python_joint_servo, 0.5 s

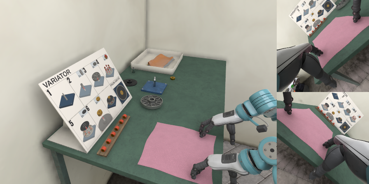R joints 62 17 -46 108 17 -99 49, 590 -91 12, 5 0 -100, 100 0 5, 96, tips 15 -12 123, 21 104 125, 4 106 125. L joints 66 25 -51 110 24 -95 53, 591 111 12, 5 0 -100, -100 3 -5, 96, tips 15 12 123, 21 -104 125, 4 -107 126. Torso joints 159. Base. Camera 668 564 565, 32 -80 -50, -93 -36 0
right.servo_j([1.082, 0.304, -0.801, 1.886, 0.296, -1.736, 0.851])
right.gripper.move(0.096)
right.move_thumb(0.015, -0.012, 0.123)
right.move_index(0.021, 0.104, 0.125)
right.move_middle(0.004, 0.106, 0.125)
left.servo_j([1.143, 0.438, -0.882, 1.921, 0.419, -1.659, 0.917])
left.gripper.move(0.096)
left.move_thumb(0.015, 0.012, 0.123)
left.move_index(0.021, -0.104, 0.125)
left.move_middle(0.004, -0.107, 0.126)
torso.move(0.159)
base.move(0.000, 0.000, 0.000)

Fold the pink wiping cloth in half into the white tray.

right.servo_j([1.060, 0.313, -0.804, 1.935, 0.289, -1.762, 0.866])
right.move_index(0.021, 0.106, 0.125)
left.servo_j([1.122, 0.448, -0.884, 1.970, 0.412, -1.684, 0.936])
left.move_index(0.021, -0.106, 0.125)
left.move_middle(0.004, -0.107, 0.125)
